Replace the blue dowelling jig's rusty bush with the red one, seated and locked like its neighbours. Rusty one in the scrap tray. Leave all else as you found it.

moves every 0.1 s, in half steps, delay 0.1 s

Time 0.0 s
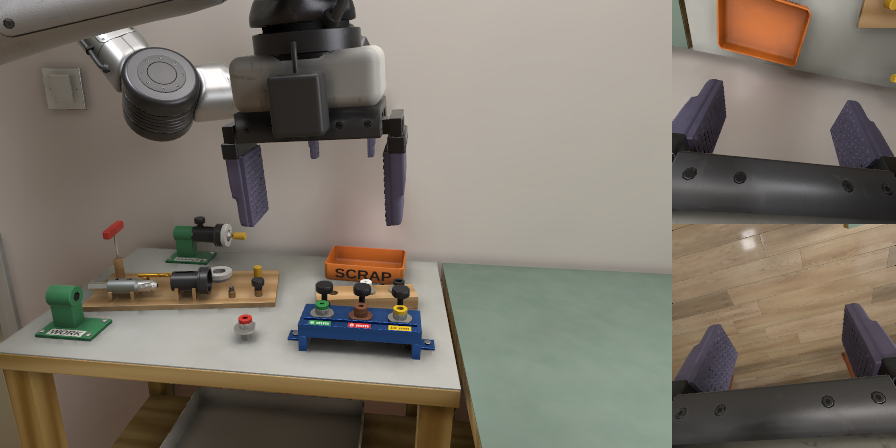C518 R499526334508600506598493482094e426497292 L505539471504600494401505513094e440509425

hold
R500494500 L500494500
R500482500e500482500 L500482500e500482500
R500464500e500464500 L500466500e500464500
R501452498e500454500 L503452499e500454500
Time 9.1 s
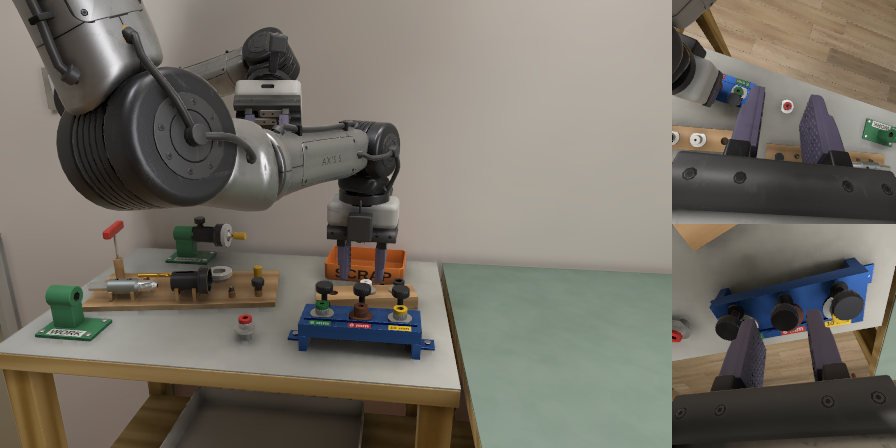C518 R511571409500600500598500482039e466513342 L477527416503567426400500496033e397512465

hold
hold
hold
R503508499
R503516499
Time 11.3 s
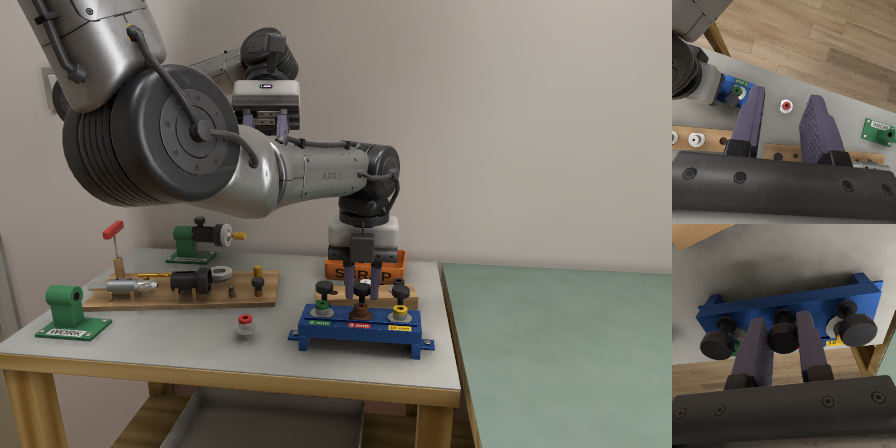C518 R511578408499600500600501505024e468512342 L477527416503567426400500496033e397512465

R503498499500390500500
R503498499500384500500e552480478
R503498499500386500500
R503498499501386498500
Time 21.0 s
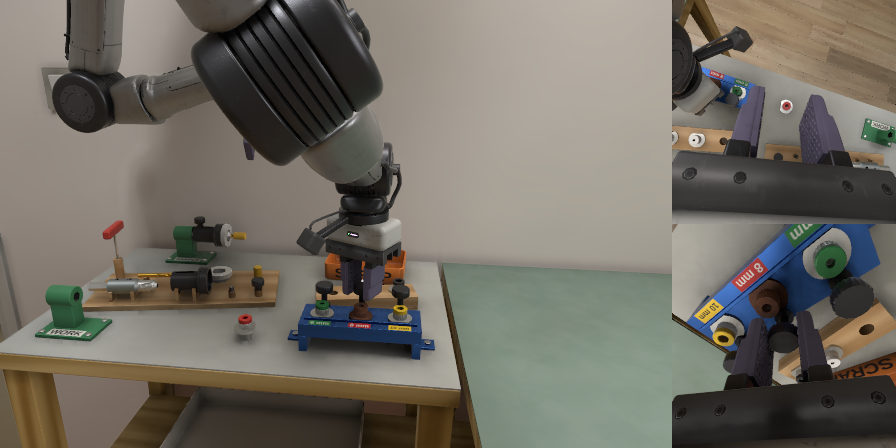C518 R512578408500600500413500549024e494500336 L477527416503567426400500496033e397512465

R503498499502384501500e540466506
R503498499500384500500
R503498499500384500500
R503498499499386502500
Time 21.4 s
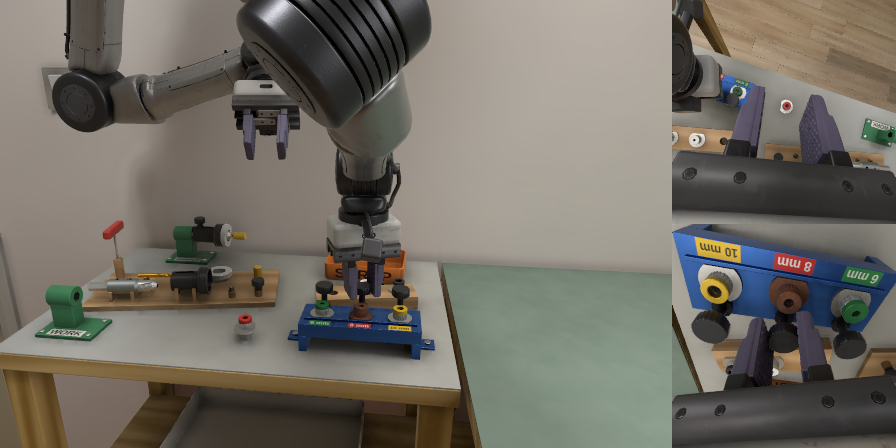C518 R511578408500600500405500467024e501493337 L477527416503567426400500496033e397512465

R503498499500386500500e533468516
R503498499500386500500
R503498499500384500500
R503498499500384500500
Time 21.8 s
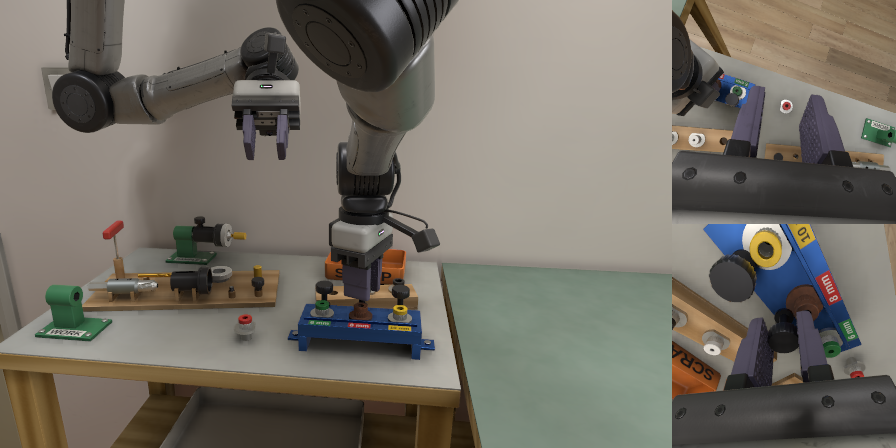C518 R511578408500600500460500408024e507487340 L477527416503567426400500496033e397512465

R503498499498386499500
R503498499498386499500e523468526
R503498499500384500500
R503498499500384500500
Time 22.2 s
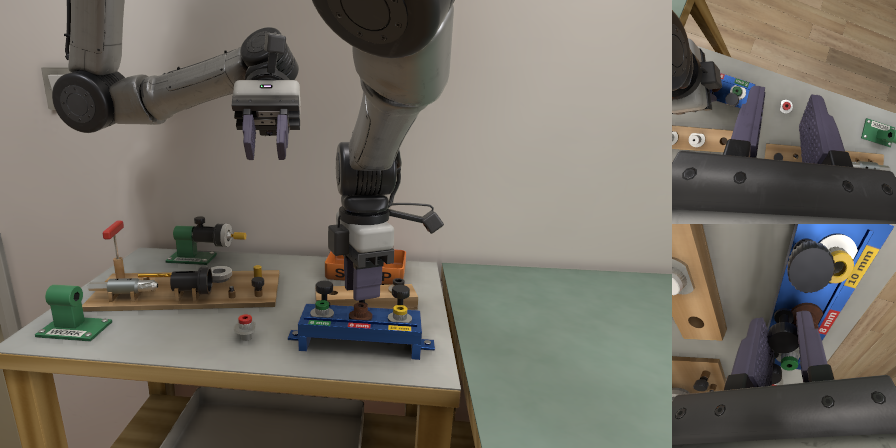C518 R511578408500600500551500414024e513480345 L477527416503567426400500496033e397512465

R503498499500386500500
R502498501500390500500e515470527
R502498501501406498500
R502498501501430498510
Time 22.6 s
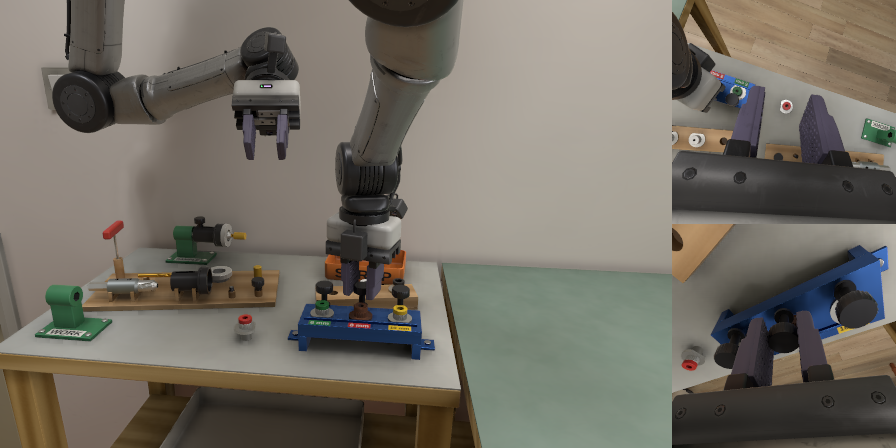C518 R512578408499600500595501468024e515475349 L477527416503567426400500496033e397512465

R503498499500462500508
R503498499500486500500
hold
hold
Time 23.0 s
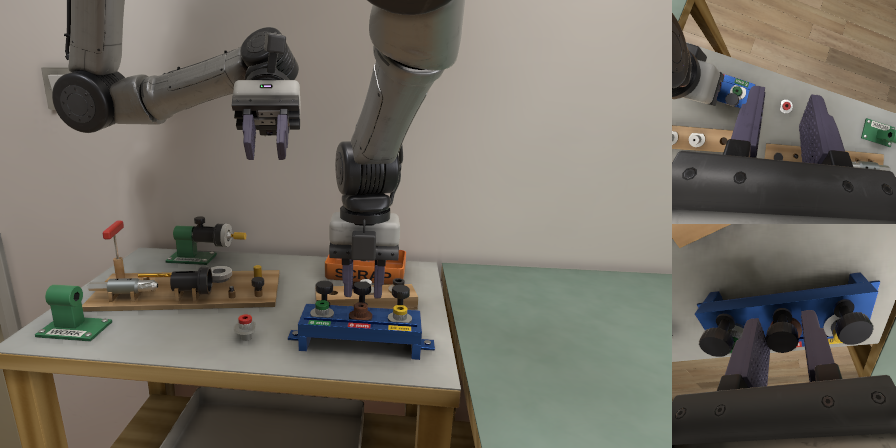C518 R512577408500600500600500492034e516473351 L477527416503567426400500496033e397512465

hold
R497500501500506500500
R499500502500532500500
R500500500500562500500
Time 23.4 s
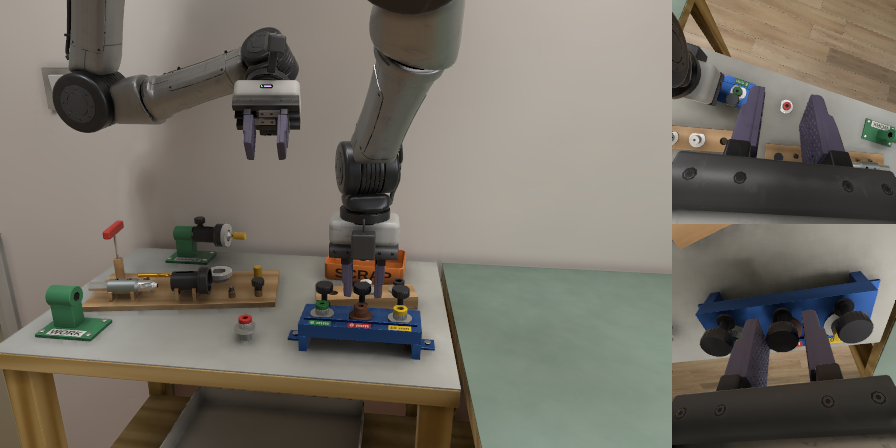C518 R512577409500600500598500483032e516474350 L477527416503567426400500496033e397512465

R501502498500590500500
R500500500500606500500
R498500499500614500500e486524481
R500500500500614500500
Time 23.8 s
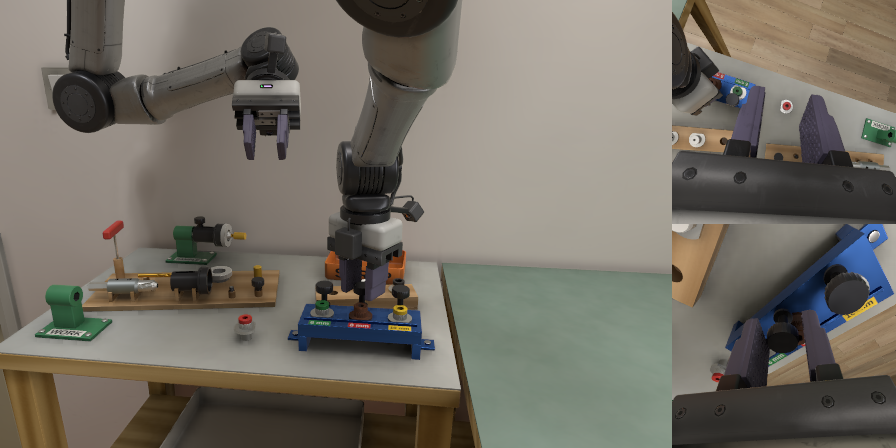C518 R512577408499600500570500428032e514477347 L477527416503567426400500496033e397512465

R500500500498614499500
R500502500498614499500
R499500502500614500500
R500500500500616500500
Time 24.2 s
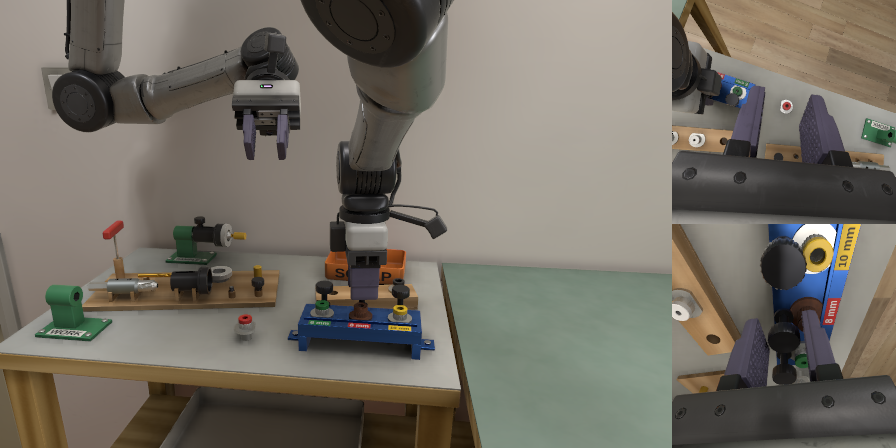C518 R512577409500600500494500400032e511483343 L477527416503567426400500496033e397512465

R500500500500614500500e480526484
R500500500500614500500
R500500500500614500500
R498500499498614499500
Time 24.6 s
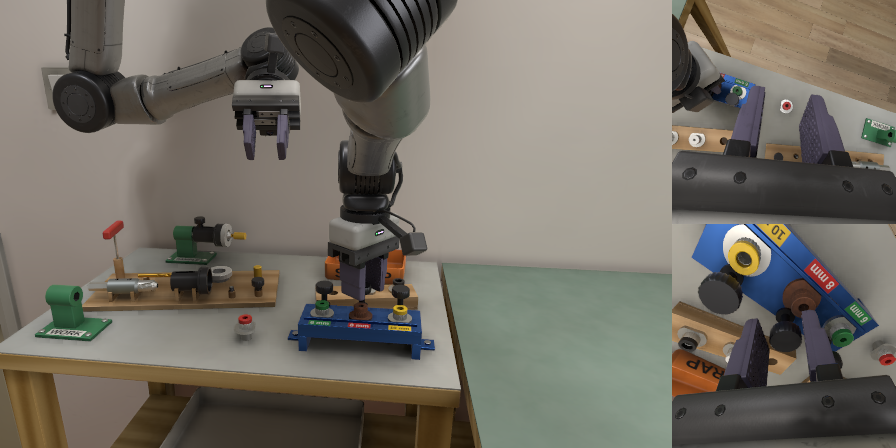C518 R512577408499600500416499446032e504491338 L477527416503567426400500496033e397512465

R499500502498616499500
R502500501501616498500e470528491
R501502498501614498500
R501500498500614500500
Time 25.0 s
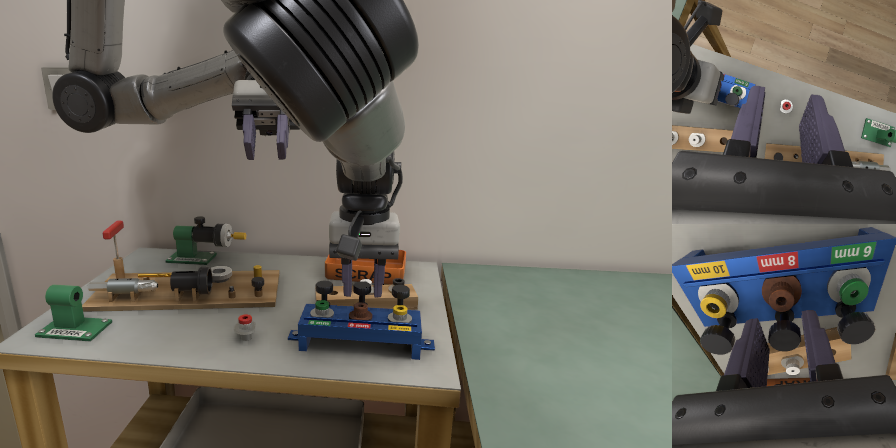C518 R512577408500600500401500516032e499495336 L477527416503567426400500496033e397512465

R497500501500614500500
R499500502500616500500e463526501
R500502500500616500500
R502500501500614500500
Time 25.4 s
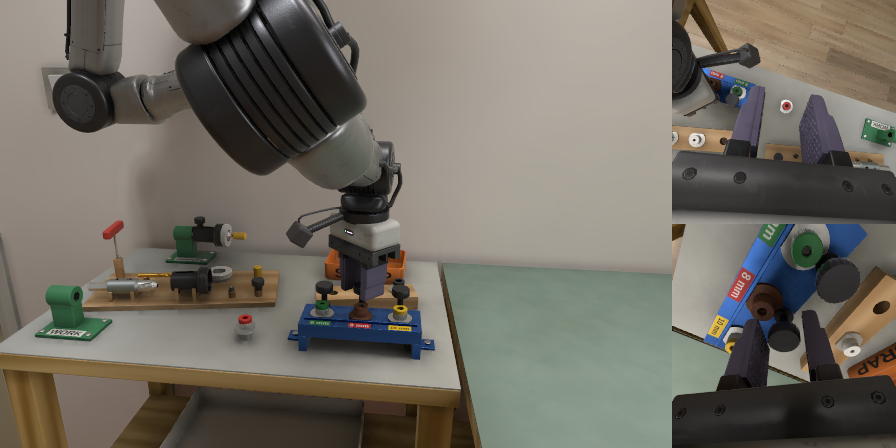C518 R512577408500600500446500584032e491501335 L477527416503567426400500496033e397512465

R499500502500614500500
R499500502500614500500e457524509
R500500500498614499500
R501500498498614499500
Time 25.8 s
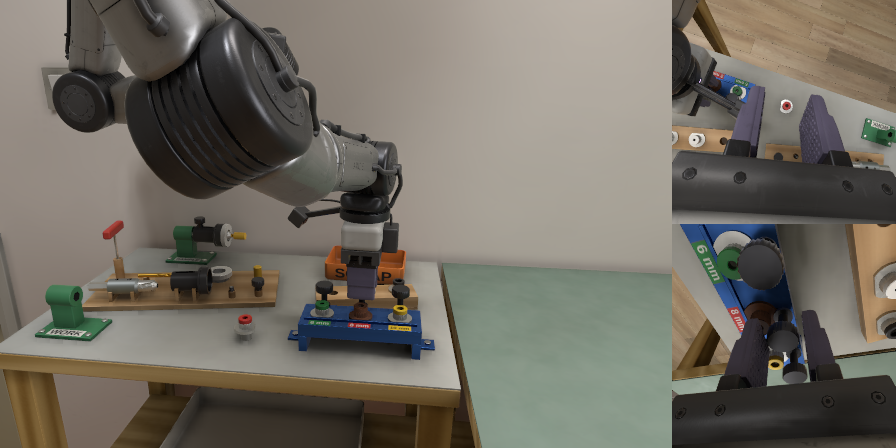C518 R512577409499600500526500596032e482507337 L477527416503567426400500496033e397512465

R499500502500614500500e453520516
R500500500501614498500
R500500500499614497500
R498502499500612500500e453514526
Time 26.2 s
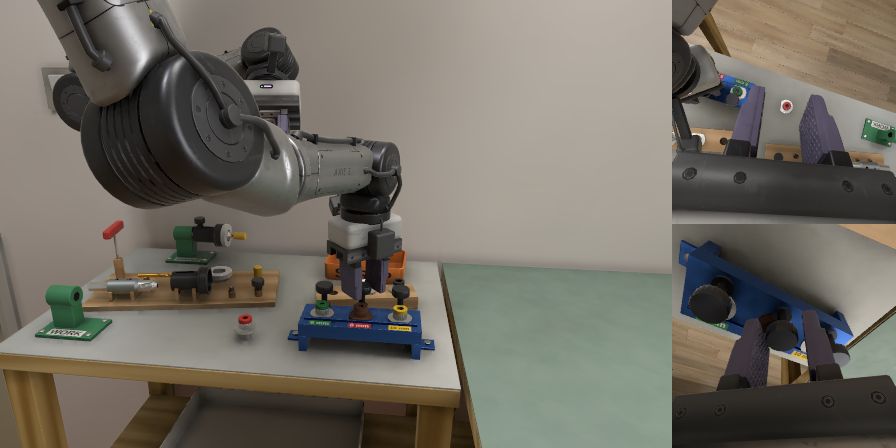C518 R512577408500600500589500545032e472511340 L477527416503567426400500496033e397512465

R499500502500598500500
R503500499498580499500
R499500502500548500500
hold
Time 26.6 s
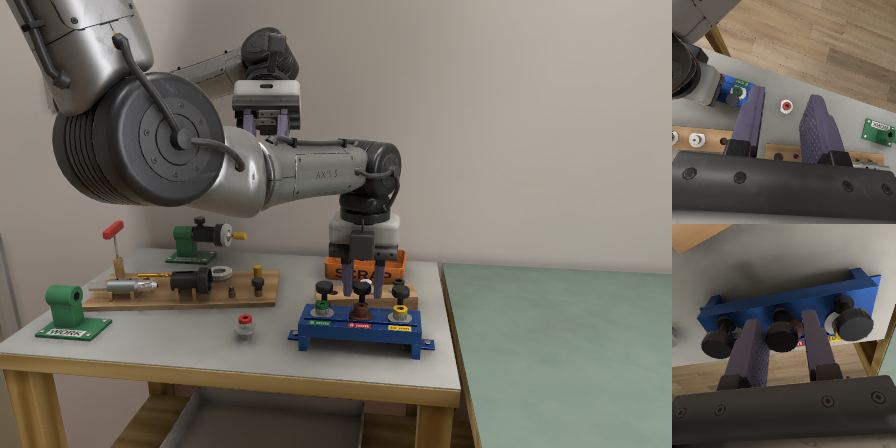C518 R512577409499600500598500479032e462514346 L477527416503567426400500496033e397512465

hold
R503500499498498499484
hold
R500500500500500500500
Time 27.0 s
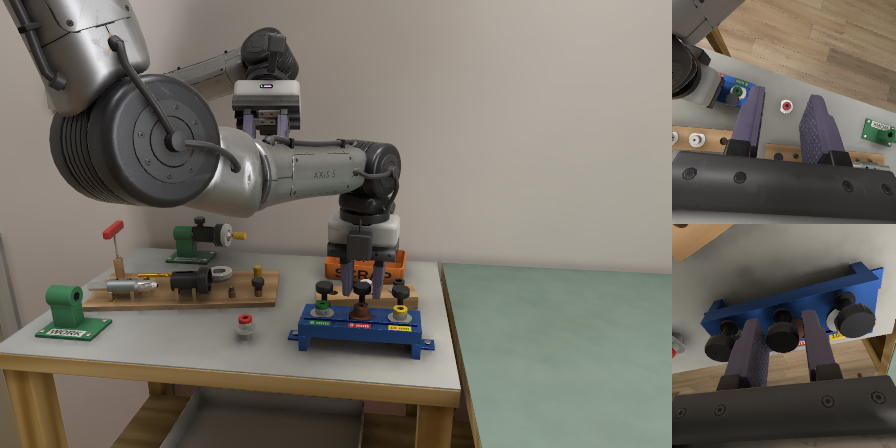C518 R512577408500600500598500478032e462514346 L477527416503567426400500496033e397512465

hold
hold
hold
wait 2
R503500499500464500490
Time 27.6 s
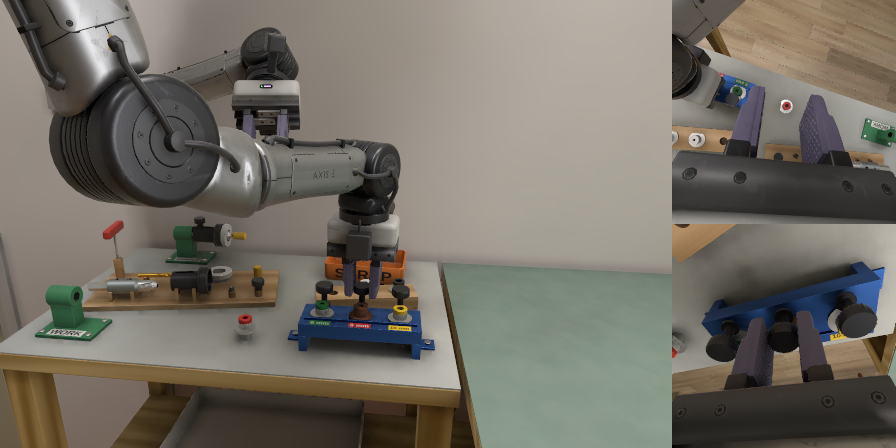C518 R511577408500600500598500478024e462514346 L477527416503567426400500496033e397512465

R503500499500428500500e534492475
R503498499501402498500
R503498499500390500500
R503498499500386500500e553484473
